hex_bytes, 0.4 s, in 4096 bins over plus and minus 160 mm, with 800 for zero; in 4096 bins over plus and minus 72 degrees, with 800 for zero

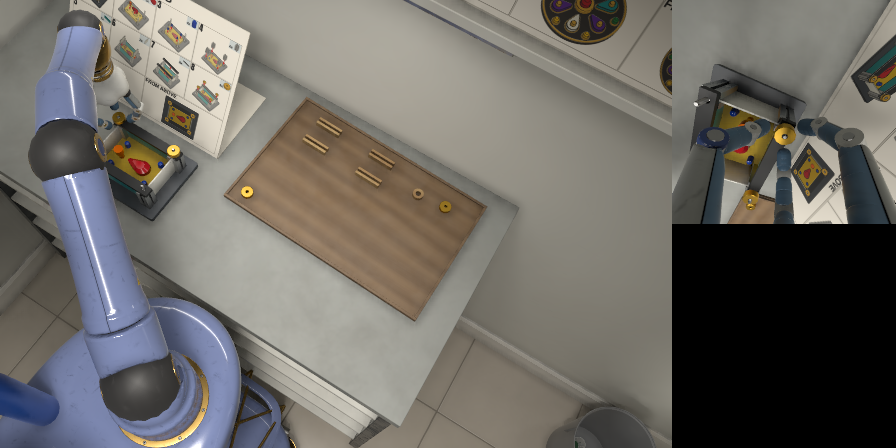R -368 1136 728, 0 100 0, 61 0 79, 36, tips 0 -26 146, 23 13 147, -23 13 146. Base. Camera 2079, 7 91 40, 100 -7 0

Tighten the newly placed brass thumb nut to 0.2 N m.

7FC8018047F58082B7BDD800800800800800800800800800800800800
